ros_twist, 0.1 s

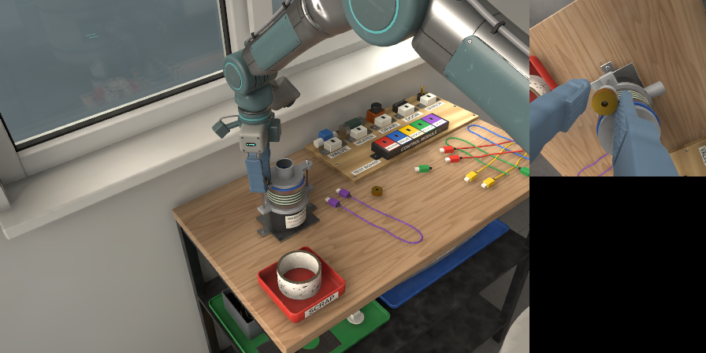R 724 27 149, 2 -2 -100, 70 -71 3, 31. Camera 25 460 783, 67 -42 -61, -58 -81 -8

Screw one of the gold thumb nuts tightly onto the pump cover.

twist: {linear: {x: 0.000, y: 0.000, z: -0.005}, angular: {x: 0.00, y: 0.01, z: 0.14}}
gripper: {position: 0.031}
